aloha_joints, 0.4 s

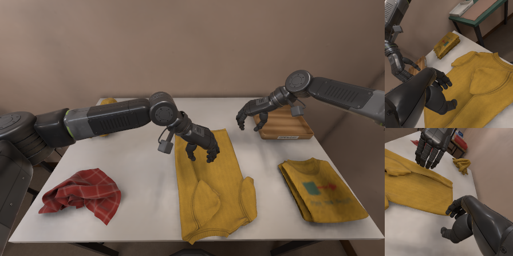R joints 98 46 -106 75 129 -56 -62, 554 -223 891, 0 0 -100, 24 97 0, 34, tips 15 22 124, 21 71 125, 4 72 125, -13 72 121, -28 74 109. L joints 85 28 -87 102 95 -56 -22, 413 -30 891, 0 0 -100, 3 100 0, 35, tips 15 -22 125, 21 -72 125, 4 -72 125, -13 -73 122, -27 -74 110. Torso joints 258. Base. Head 0 42. Camera 112 -1 1348, 69 0 -72, 0 -100 0
[1.480, 0.490, -1.517, 1.779, 1.655, -0.969, -0.385, 0.36, 0.015, -0.022, 0.125, 0.021, -0.072, 0.125, 0.004, -0.072, 0.125, -0.013, -0.073, 0.122, -0.027, -0.074, 0.110, 1.719, 0.807, -1.859, 1.311, 2.254, -0.982, -1.075, 0.36, 0.015, 0.022, 0.124, 0.021, 0.071, 0.125, 0.004, 0.072, 0.125, -0.013, 0.072, 0.121, -0.028, 0.074, 0.109, 0.258, 0.000, 0.000, 0.000, 0.000, 0.732]

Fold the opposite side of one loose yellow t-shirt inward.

[1.472, 0.401, -1.545, 1.826, 1.564, -0.943, -0.257, 0.38, 0.015, -0.021, 0.124, 0.021, -0.072, 0.125, 0.004, -0.073, 0.125, -0.013, -0.074, 0.122, -0.027, -0.075, 0.110, 1.653, 0.678, -1.809, 1.122, 2.291, -1.064, -1.204, 0.37, 0.015, 0.021, 0.124, 0.021, 0.072, 0.125, 0.004, 0.072, 0.125, -0.013, 0.073, 0.121, -0.028, 0.075, 0.109, 0.258, 0.000, 0.000, 0.000, -0.003, 0.731]
